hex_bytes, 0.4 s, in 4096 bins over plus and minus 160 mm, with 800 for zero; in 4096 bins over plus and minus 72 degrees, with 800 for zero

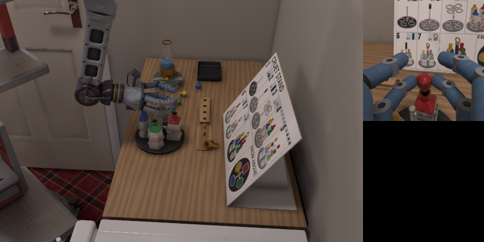R -30 661 930, 97 21 9, 9 0 -100, 36, tips 18 -26 146, 18 26 147, -18 18 150, -18 -16 150. Base. Camera 827, 0 62 78, 100 0 0

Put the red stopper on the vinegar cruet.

79E8058087FD8B57EFB6C800800800800800800800800800800800800800800800
